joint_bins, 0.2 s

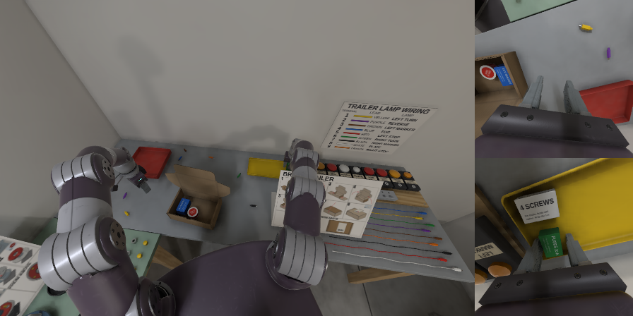R joints 35 86 4 38 1 41 -4, 549 -527 23, 16 -9 -98, 53 85 0, 47. L joints 11 41 31 60 0 47 -61, 545 277 162, 1 0 -100, 77 64 0, 42. Torso joints 843. Base. Camera 19 -24 856, 62 -19 -76, -29 -96 0

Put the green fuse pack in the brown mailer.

128 129 127 127 128 129 128 52 128 128 128 128 128 128 128 114 128 128 128 128
